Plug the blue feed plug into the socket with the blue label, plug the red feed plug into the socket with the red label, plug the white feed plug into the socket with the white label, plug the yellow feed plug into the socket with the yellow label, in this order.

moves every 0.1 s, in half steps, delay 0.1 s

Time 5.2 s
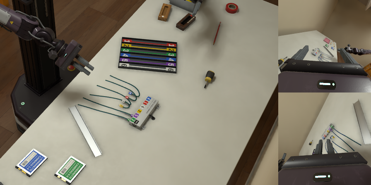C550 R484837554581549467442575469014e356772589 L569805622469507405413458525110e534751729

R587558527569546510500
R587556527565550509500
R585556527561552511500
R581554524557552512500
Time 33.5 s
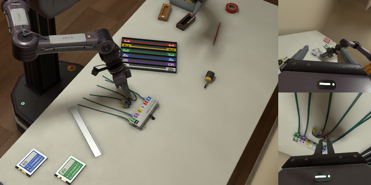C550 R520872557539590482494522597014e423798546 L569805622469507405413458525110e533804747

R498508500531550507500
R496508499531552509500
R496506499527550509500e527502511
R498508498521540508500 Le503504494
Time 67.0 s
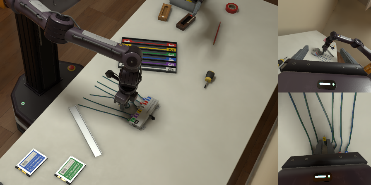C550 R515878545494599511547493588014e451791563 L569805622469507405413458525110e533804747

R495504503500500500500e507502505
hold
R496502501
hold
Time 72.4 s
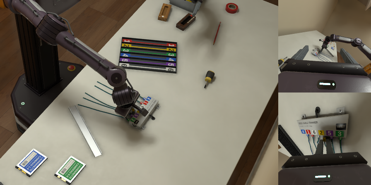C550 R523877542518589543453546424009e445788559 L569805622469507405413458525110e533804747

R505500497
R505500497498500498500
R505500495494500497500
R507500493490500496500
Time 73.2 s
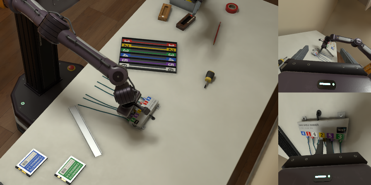C550 R524877541518591538456542421009e447788560 L569805622469507405413458525110e534804747

R507498495490502500500
R505498495490500500500
hold
hold
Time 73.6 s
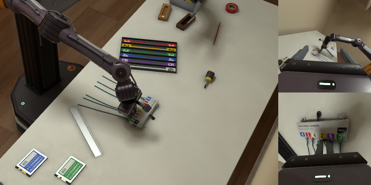C550 R525878540517594531455535418009e448787561 L569805622469507405413458525110e534804747

hold
R507498495501502496500
R509496495503502496500
R511498494
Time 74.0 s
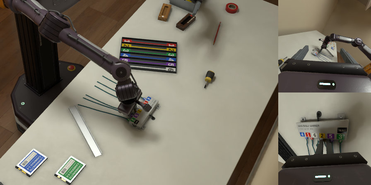C550 R525878540517593532455536418009e448788561 L569805622469507405413458525110e534804747

R512498492
hold
hold
R505498497
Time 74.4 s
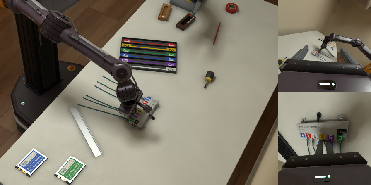C550 R526878540517593533455537419009e449789562 L569805622469507405413458525110e534804747

R502498498
hold
hold
hold
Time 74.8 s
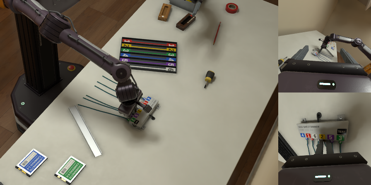C550 R526878540517593532455537419009e448788561 L569805622469507405413458525110e534804747

R500498500
R498498502e502510500
hold
L498498502
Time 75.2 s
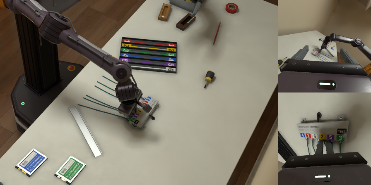C550 R526878540518593532455537418009e448789561 L569805621469507405413458525110e534804747

hold
hold
hold
R496496501500500498510
R496496501500500498505
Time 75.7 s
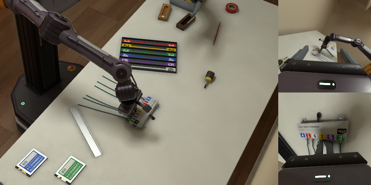C550 R526878540518593532455537418009e447789561 L569805622469507405413458525110e533804747

hold
hold
R496498501
hold
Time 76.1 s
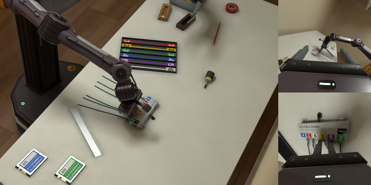C550 R526877540519593532455537419014e447788560 L569805622469507405413458525110e533804747

hold
R496496499
R494492499498500502500 L496498499
R492486499495500503500
R492484501491500505500
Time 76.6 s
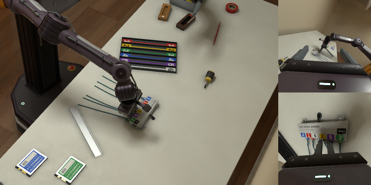C550 R525877540518593531455536418014e447788560 L569805622469507405413458525110e533804747

R489484502486500508500e514494513
R489484502484500509500e518496515
R491488503489500506500e514500513
R493492503493500505500
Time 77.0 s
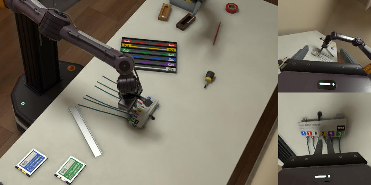C550 R524873540513597523453526415014e448785562 L569805622469507405413458525110e533804747

hold
hold
R496500501
hold
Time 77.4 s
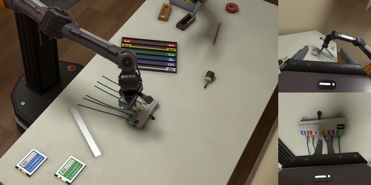C550 R524872540511597520453522415014e449784563 L569805622469507405413458525110e533804747

hold
R493494503498504498540
R491486505494510497540
R485474504491518494540
R483464507487526492540
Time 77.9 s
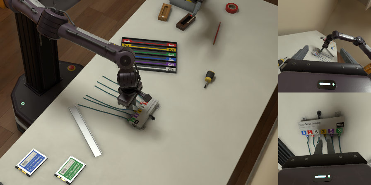C550 R523871541513598516449521417014e446783560 L569805622469507405413458525110e533804747

R480458511486532489540
R478456512484536485540
R478458510485538483540
R478462510485538481540
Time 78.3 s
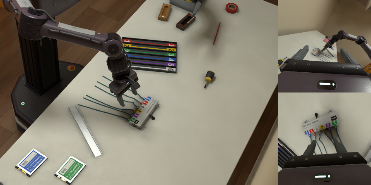C550 R519862543525597500431518430069e430777553 L569805622469507405413458525110e533804747

R478468512487538480534
R480470513490536478500
R480474509491532480500
R483476507493526483500
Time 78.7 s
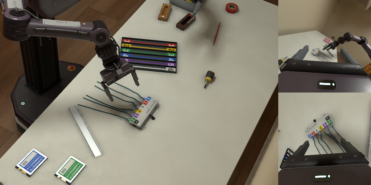C550 R515854545537591482417524450110e418776548 L569805622469507405413458525110e533804747

R487482506494518487500
R491490505495512491500
R496496501
hold
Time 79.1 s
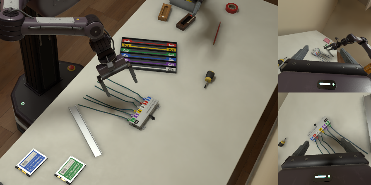C550 R513851547543586473414530460110e413775547 L569805622469507405413458525110e533804747

hold
hold
hold
hold
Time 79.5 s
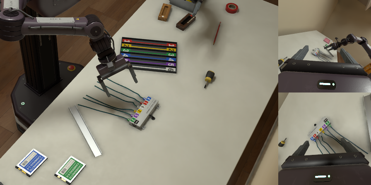C550 R513851546542586473414530460110e413775547 L569805622469507405413458525110e533804747

hold
hold
hold
hold
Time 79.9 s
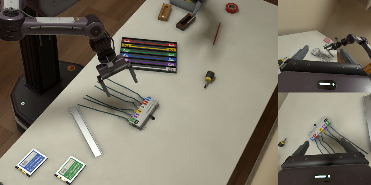C550 R513851546542586473414530459110e413775547 L569805622469507405413458525110e533804747

done
